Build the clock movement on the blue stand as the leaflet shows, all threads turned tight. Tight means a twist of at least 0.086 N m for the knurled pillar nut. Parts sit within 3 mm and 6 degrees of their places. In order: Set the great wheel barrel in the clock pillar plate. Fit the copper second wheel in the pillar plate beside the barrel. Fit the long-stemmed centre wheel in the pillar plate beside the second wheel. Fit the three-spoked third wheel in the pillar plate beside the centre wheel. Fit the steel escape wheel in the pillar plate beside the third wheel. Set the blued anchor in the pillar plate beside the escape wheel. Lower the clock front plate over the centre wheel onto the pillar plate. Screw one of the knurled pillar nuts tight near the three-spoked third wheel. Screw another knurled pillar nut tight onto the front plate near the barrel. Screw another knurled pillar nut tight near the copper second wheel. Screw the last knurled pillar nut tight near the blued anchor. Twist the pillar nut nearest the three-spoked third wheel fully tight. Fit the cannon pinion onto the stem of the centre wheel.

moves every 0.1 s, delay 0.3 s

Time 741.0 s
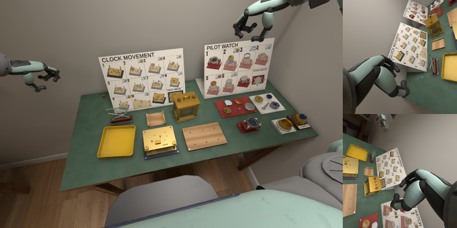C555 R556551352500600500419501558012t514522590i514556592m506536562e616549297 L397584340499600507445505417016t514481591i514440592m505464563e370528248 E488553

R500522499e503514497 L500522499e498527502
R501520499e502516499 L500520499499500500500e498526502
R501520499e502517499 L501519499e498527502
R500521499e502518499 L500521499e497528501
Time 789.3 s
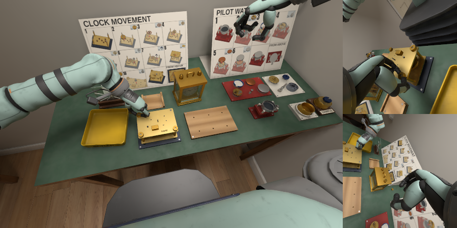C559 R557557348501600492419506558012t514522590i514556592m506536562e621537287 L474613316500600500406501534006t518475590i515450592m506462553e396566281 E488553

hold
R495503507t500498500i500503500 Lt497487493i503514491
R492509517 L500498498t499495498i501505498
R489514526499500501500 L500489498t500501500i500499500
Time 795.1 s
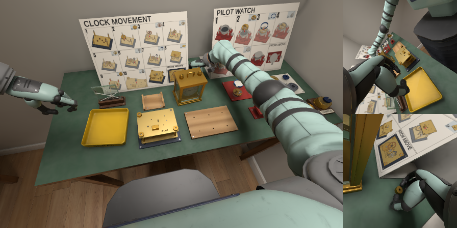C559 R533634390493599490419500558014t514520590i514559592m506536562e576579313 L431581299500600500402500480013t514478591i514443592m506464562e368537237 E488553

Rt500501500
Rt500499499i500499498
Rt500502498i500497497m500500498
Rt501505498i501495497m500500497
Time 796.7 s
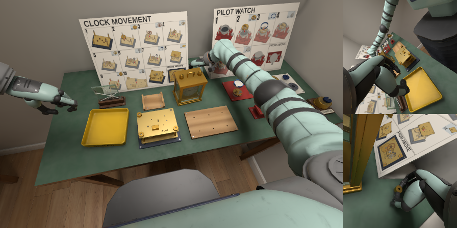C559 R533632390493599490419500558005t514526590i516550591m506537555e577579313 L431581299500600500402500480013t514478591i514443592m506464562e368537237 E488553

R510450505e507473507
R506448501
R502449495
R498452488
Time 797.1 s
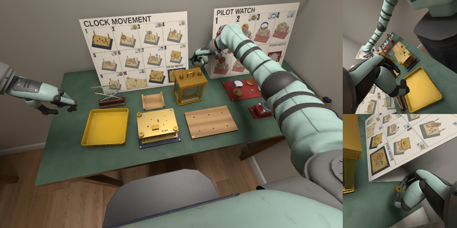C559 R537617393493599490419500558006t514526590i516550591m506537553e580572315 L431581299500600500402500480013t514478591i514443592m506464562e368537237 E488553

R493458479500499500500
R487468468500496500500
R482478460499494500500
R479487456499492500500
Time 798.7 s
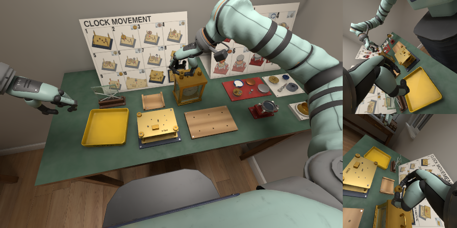C559 R510585336498599489403501526006t514526590i516550591m506537553e599560309 L431581299500600500402500480013t514478591i514443592m506464562e368537237 E488553

R495530487
R497524492
R498518495
R499512497
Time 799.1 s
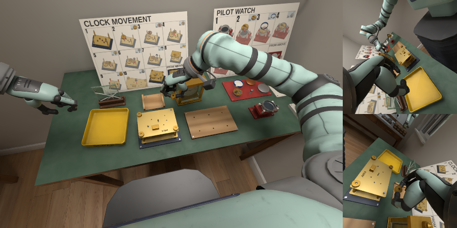C559 R504599325499599489401501516006t514526590i516550591m506537553e596570308 L431581300500600500402500480013t514478591i514443592m506464562e368537237 E488553

R501507499
R501503500
hold
R501499499
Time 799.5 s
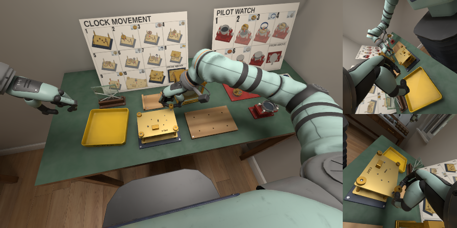C559 R503608322499599488401501515006t514526590i516550591m506537553e596576306 L431581300500600500402500480013t514478591i514443592m506464562e368537237 E488553

R501499499
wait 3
R500501499500500501500
R500503499500500502500
R500504499
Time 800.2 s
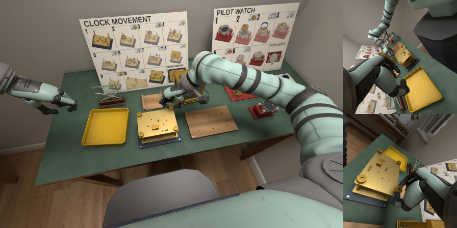C559 R503609323499599489401501515006t514526590i516550591m506537553e596577306 L431581300500600500402500480013t514478591i514443592m506464562e368537237 E488553

R500504499
R501503499
R501502499500501500500
R501501499500509500500e502506495
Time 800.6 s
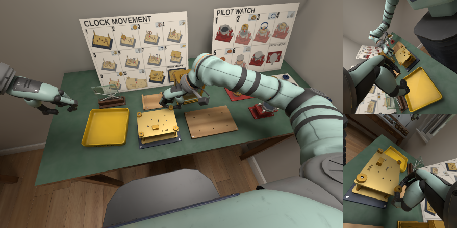C559 R503611323497599488401499515006t514526590i516550591m506537553e596578305 L431581300500600500402500480013t514478591i514443592m506464562e368537237 E488553

R501499499501519500500
R502499498501533500500
R503499498500545500500e500511494
R502499498500550500500
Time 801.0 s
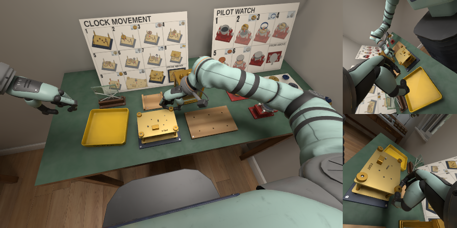C559 R503613323497599488402499521005t514526590i516550591m506537553e596580303 L431581300500600500402500480013t514478591i514443592m506464562e368537237 E488553

R502499497500551500500
R501498497501546500500
R501498498501538500500
R501498498501522500500
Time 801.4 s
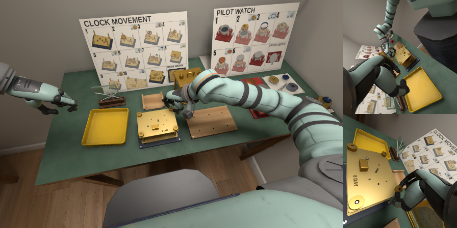C559 R503613323491599492432500573005t514526590i516550591m506537553e596584301 L431581300500600500402500480013t514478591i514443592m506464562e368537237 E488553

hold
R500499499
hold
Rt502504498i500496498m500500499
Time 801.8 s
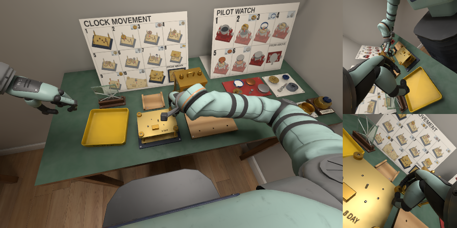C559 R504612322488599499480499598005t514526590i516550591m506537553e586589303 L431581300500600500402500480013t514478591i514443592m506464562e368537237 E488553

Rt501501500i500499500m500500499
Rt500499500i500501500m500500501
Rt499498500m500500501
Rt499498500i500502500
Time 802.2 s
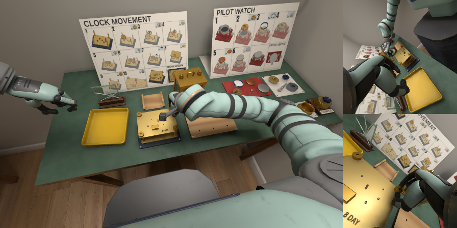C559 R504612322488599499480498598005t514526590i516550591m506537553e585589304 L431581300500600500402500480013t514478591i514443592m506464562e368537237 E488553

Rt500497500i500502500
Rt500497500i500503499
Ri500502500
Rt501500500i499503500m500499503
R502498497500500498500m500500505
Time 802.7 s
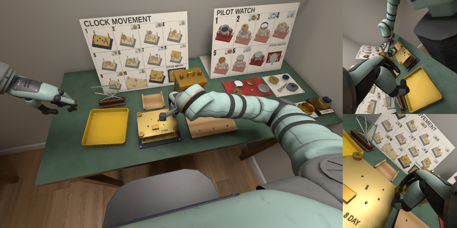C559 R504612322488599499480499598009t513523590i515553592m506537554e586589304 L431581300500600500402500480013t514478591i514443592m506464562e368537237 E488553

R502498494500500495500m500500505e492501502
R502497493501499492500m499500505
R504497493501499492500m499500504
R506498494501499495500
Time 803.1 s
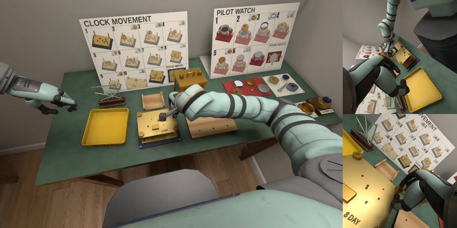C559 R504612322489599499480499598012t514521590i515556592m506537555e585589304 L431581300500600500402500480013t514478591i514443592m506464562e368537237 E488553

R508498497500498498500m500500501
R504498510500498500500i501496499
R499499522500498500500i501496499
R495499515500498500500i500499499
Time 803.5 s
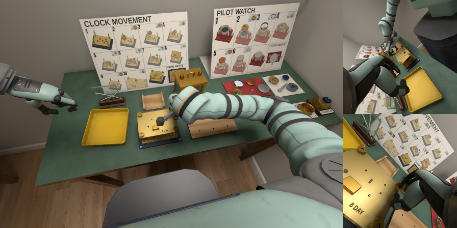C559 R505612320499600500479500598013t514522590i514560592m505537561e582589305 L431581300500600500402500480013t514478591i514443592m506464562e368537237 E488553

R493499502500498500500m500500501
R492499496500498500500i500501500
R490499495500498500500t504501500
R487499496500498501500t506501501
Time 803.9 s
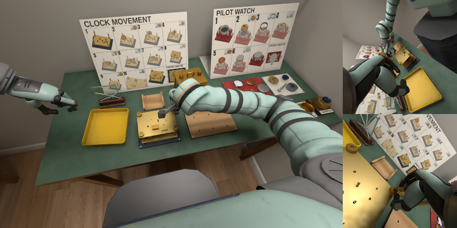C559 R505612326500600500475500597013t513521590i515556591m505537562e583587306 L431581300500600500402500480013t514478591i514443592m506464562e368537237 E488553

R486499497500498501500t508501500
R493499491
R500500485500499500500t514502499
R506500487501498499500t513503498
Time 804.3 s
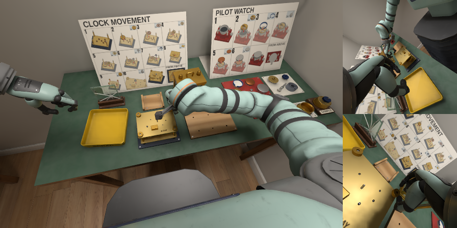C559 R502612325500600500472500596012t505522590i515557591m505537562e580588307 L431581300500600500402500480013t514478591i514443592m506464562e367537237 E488553

R512499491t504501499
R514498494500498500500t499500500
R512499499t496499501
R504499511500498501500i500495499
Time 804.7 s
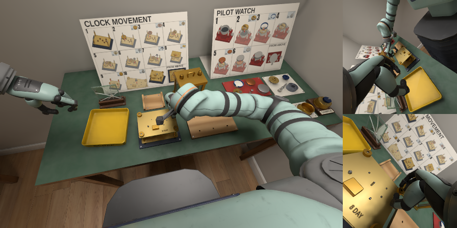C559 R503612321500600500469500595012t517522590i515557591m505537562e583588306 L431581300500600500402500480013t514478591i514443592m506464562e368537237 E488553

R496498522500498500500i500495499
R492498515500498500500t499500500i500498500
R492499501500498500500
R492499494500498500500i500501500
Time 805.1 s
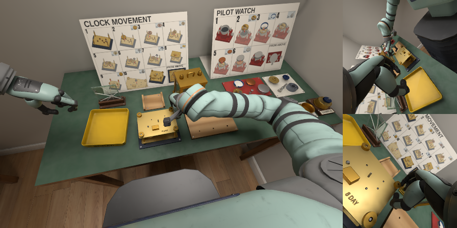C559 R506612322500600500467500594012t515522590i515558592m505537562e586588304 L431581299500600500402500480013t514478591i514443592m506464562e367537237 E488553

R491499493500498501500
R488499495500498501500t507501500
R486499495500498500500t508501500
R493500490t512502499
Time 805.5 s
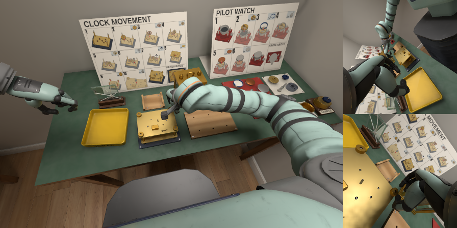C559 R503612325501600500463500593012t509522590i514556592m505537562e584587306 L431581300500600500402500480013t514478591i514443592m506464562e367537237 E488553

R501500485500499500500t515503499
R508499489500498500500t511504498
R513499493500498500500t502501499
R514499495500498500500t497499500
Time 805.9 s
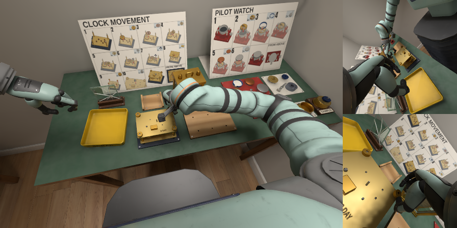C559 R500612323500600500461500592014t509520592i514557591m505537562e581588307 L431581300500600500402500480013t514478591i514443592m506464562e366537237 E488553

R512499499500498500500
R503499511i500496500
R494499521500498500500t498500500i500496499
R491499514
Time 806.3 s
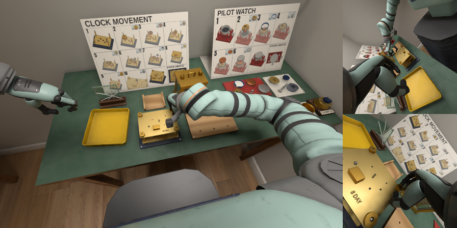C559 R506612320500600500458500591013t518523590i514560592m505537562e589587304 L431581300500600500402500480013t514478591i514443592m506464562e368537237 E488553

R492499500500498500500i500499500
R493499494t501501500i500501500
R491499492500498500500
R488498493500498500500t506500501
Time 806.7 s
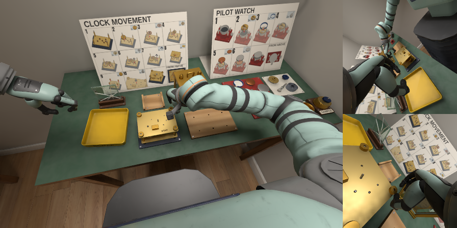C559 R504612326500600500455500589013t513521590i514556591m505537562e587586305 L431581300500600500402500480013t514478591i514443592m506464562e368537237 E488553

R487499493500498501500
R494499489500498500500t512500500i500499500
R503500485500498500500t516501500
R508500488t514502499
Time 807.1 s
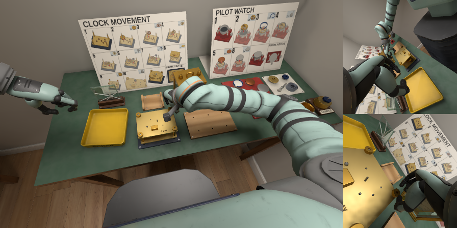C559 R501612325500600500452500588012t505522590i514557591m505537562e584586306 L431581300500600500402500480013t514478591i514443592m506464562e367537237 E488553

R513499494500499500500t503501499
R514499498500498500500t497500500
R512499501500498500500t495500500
R502499511500498500500
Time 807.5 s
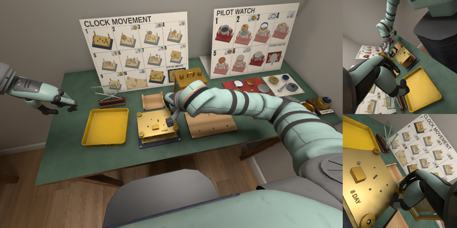C559 R503612321500600500450500586012t517522591i514557592m505537562e588587304 L431581300500600500402500480013t514478591i514443592m506464562e368537237 E488553

R491499520500498500500i500497499
R489498512500498500500
R492498499500498500500
R493499493500498500500
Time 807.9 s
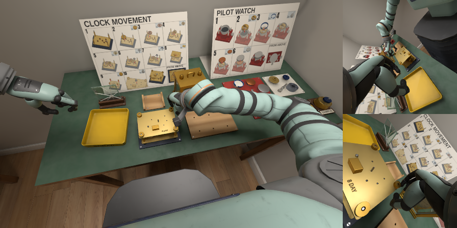C559 R506612323500600500447500585012t515522590i514557592m505537562e591586303 L431581300500600500402500480013t514478591i514443592m506464562e367537237 E488553

R492499491500498500500t504501500i500501500
R489499492500498500500t506501500
R488499492500498500500t508501500
R495499489t512502500
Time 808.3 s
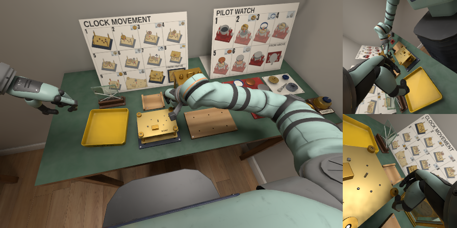C559 R503612326500600500445500583013t510521590i514557591m505537562e588585305 L431581300500600500402500480013t514478591i514443592m506464562e368537237 E488553

R504500487500499501500t514503499i500499500
R510500491500498500500t511504498
R514499496500498500500t502501499
R515499499500498500500t497499500
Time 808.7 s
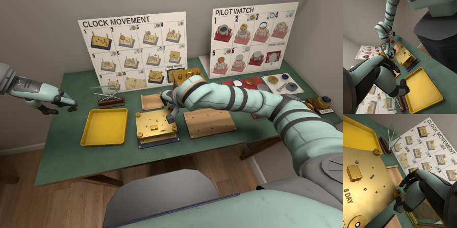C559 R500612323500600500442500581014t510520591i514557591m505537562e585586306 L431581300500600500402500480013t514478591i514443592m506464562e366537237 E488553

R512499502500498500500
R500499511500498500500
R488499518500498500500t498500500i500497499
R488498511500498500500i500499500
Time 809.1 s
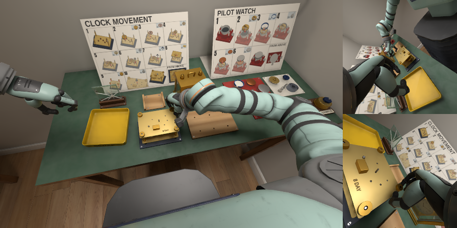C559 R506612321500600500439500580012t518523590i514560592m505537562e594585302 L431581300500600500402500480013t514478591i514443592m506464562e368537237 E488553

R492498499
R494499492501498500500t501501500
R494499490
R495499492500499501500t506500500
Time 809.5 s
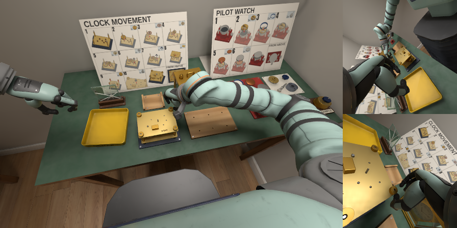C559 R503612326500600500437501578013t513521591i514557591m505537562e591584304 L431581300500600500402500480013t514478591i514443592m506464562e368537237 E488553

hold
R496499496t509501500
Rt510501500
Rt509502499
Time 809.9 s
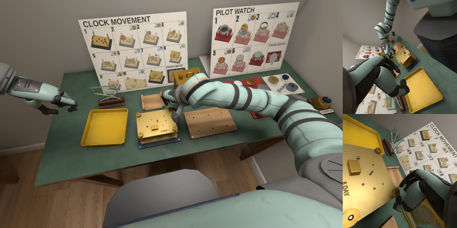C559 R501612324500600500435500576012t508522590i514557592m505537562e589585304 L431581299500600500402500480013t514478591i514443592m506464562e367537237 E488553

Rt506504498
hold
Rt501505498
Rt500506498
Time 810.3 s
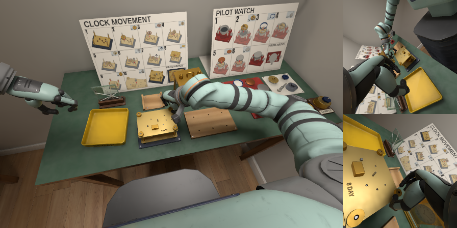C559 R501612324499600500435500576015t517519592i514557592m505537562e589585305 L431581300500600500402500480013t514478591i514443592m506464562e367537238 E488553

R499498500t499506498
R494498499500499499500t498506498
R494499496500498499500t497506498
R505499493500498500500t496505498
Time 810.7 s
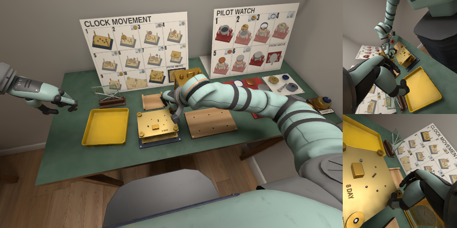C559 R501612324500600500435500576014t520520591i514557592m505537562e589585305 L431581300500600500402500480013t514478591i514443592m506464562e368537238 E488553

R515499491500498500500t495503499
R518498494500498500500t495501500
R516498498500498500500t496499501
R513499501500498500500t499497501
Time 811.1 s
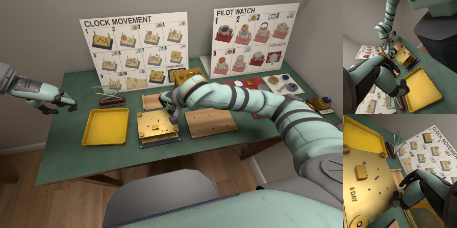C559 R501613322500600500433500575009t518525589i514557592m505537562e589585305 L431581300500600500402500480013t514478591i514443592m506464562e368537237 E488553

R506499505500498500500t500496501
R493499514500498500500i501496498
R486499516500498500500e484504508
R488499506500498501500i500499500
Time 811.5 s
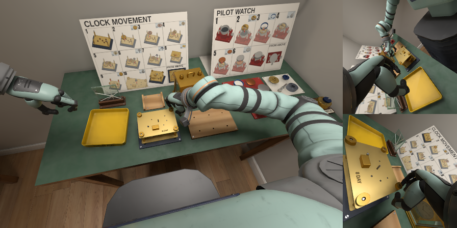C559 R506612321500600500431500573010t514525589i514560593m505537562e596584302 L431581300500600500402500480013t514478591i514443592m506464562e368537237 E488553

R493498495500498501500
R496498490500498500500t502501500i500500501
R494499489500498500500t504500500
R489498490500498500500t507500500
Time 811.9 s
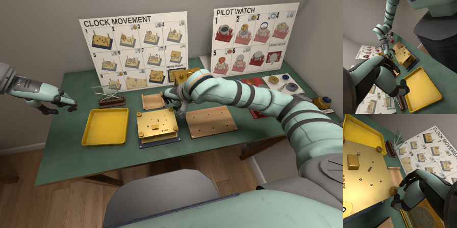C559 R503612326501600500429500570012t513522590i515556591m505537562e592584304 L431581300500600500402500480013t514478591i514443592m506464562e368537237 E488553

R491498491500498500500t508501500
R500499491t510503499
R510500493500499500500t506504498
R515499497500498500500t501502499
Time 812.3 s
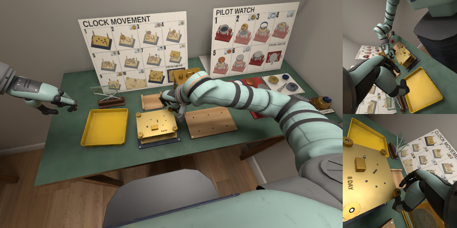C559 R500612323500600500426500568014t509519592i515557592m505537562e589585304 L431580299500600500402500480013t514478591i514443592m506464562e367537237 E488553

R516498500500498500500t497500500
R514499501500498500500
R506499505500498500500i500498499
R492499513500498500500i500496498
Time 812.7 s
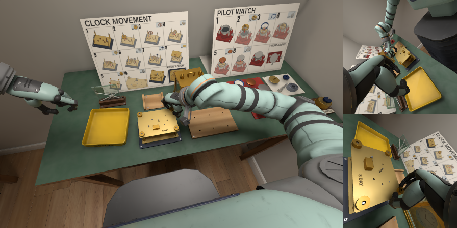C559 R504612321500600500425500566011t518522590i515557592m505537562e595584302 L431581300500600500402500480013t514478591i514443592m506464562e368537237 E488553

R484499515500498500500t499500500
R488499505500498500500i500499500
R494498494501498500500
R496498490500498500500
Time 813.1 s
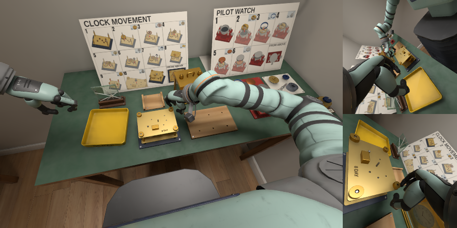C559 R505612325500600500423500563012t515522591i514557592m505537562e595583302 L431581300500600500402500480013t514478591i514443592m506464562e367537237 E488553

R495498489500498500500t503501499
R491498490500498500500t505501499
R491499491500498500500t506502499
R501499492t507504498
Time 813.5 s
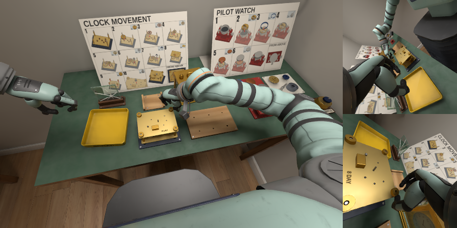C559 R502612325500600500421500561013t511521591i514557592m505537562e592583304 L431581299500600500402500480013t514478591i514443592m506464562e368537237 E488553

R511499495500498500500
R516499498t501502499
R516499501500498500500t499500500
R513498503500498500500t498499501
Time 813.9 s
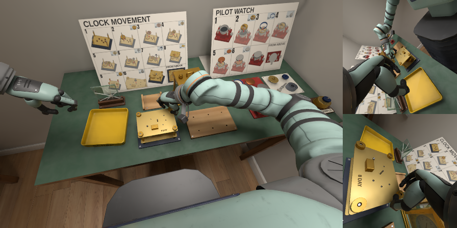C559 R501612322500600500419500559013t515521591i514557592m505537562e592584304 L431581300500600500402500480013t514478591i514443592m506464562e367537237 E488553

R506499506500498500500
R491499512500498500500
R482499513500498500500t499500500i500498499
R487499503500498500500
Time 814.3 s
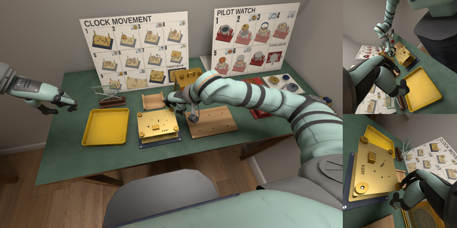C559 R507612322500600500417500556013t516522590i514560593m505537562e599582301 L431581299500600500402500480013t514478591i514443592m506464562e368537237 E488553

R495499494501498500500
R497498489501498500500
R496498488500498501500t503501499
R492498489500498501500t505502499
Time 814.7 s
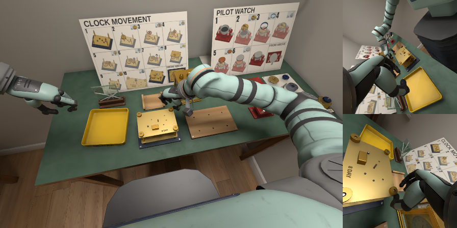C559 R502613326500600499416501554013t514521591i514557592m505537562e594582304 L431581300500600500402500480013t514478591i514443592m506464562e368537237 E488553

R492498490500498500500
R502498492t506504498
R512499497500498499500t504505497e513500492
R516499501500498500500t501502499e515499491
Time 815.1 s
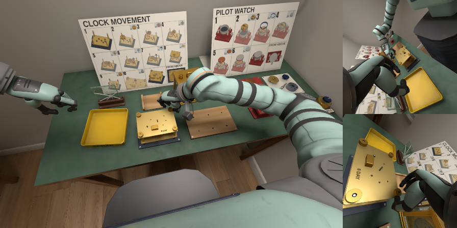C559 R500613323500600500414500551015t510519592i514556591m505537562e592583304 L431580299500600500402500480013t514478591i514443592m506464562e367537237 E488553

R515498503500498500500t499500500
R513499503500498500500t498499501
R505499506500498500500
R489499511500498500500
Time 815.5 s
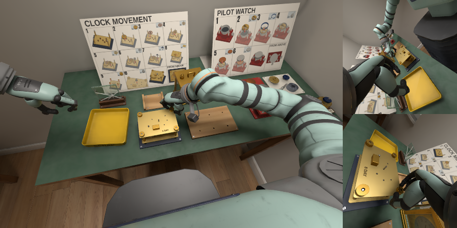C559 R505612321500600500412500548011t517523589i514557592m505537562e598582302 L431581300500600500402500480013t514478591i514443592m506464562e368537237 E488553

R480499511500498500500
R486499502500498500500
R495499493
R499498488500498501500t501500500
